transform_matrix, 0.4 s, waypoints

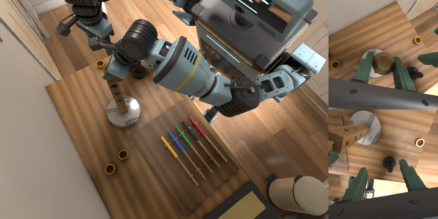R 522 -258 369, -1 1 -100, 21 -98 -1, 58. L 564 -163 372, 32 -44 -84, -80 -60 1, 35. Base. Camera 692 192 925, -29 -24 -93, -73 68 5
right matrix: 0.977 0.211 -0.008 0.522 0.211 -0.977 0.013 -0.258 -0.005 -0.014 -1.000 0.369; gripper: 0.058
left matrix: 0.508 -0.802 0.315 0.564 -0.672 -0.597 -0.437 -0.163 0.539 0.010 -0.842 0.372; gripper: 0.035
base: 0.000 0.000 0.000

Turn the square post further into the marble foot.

left matrix: 0.508 -0.802 0.315 0.565 -0.672 -0.597 -0.438 -0.163 0.539 0.010 -0.842 0.369; gripper: 0.000
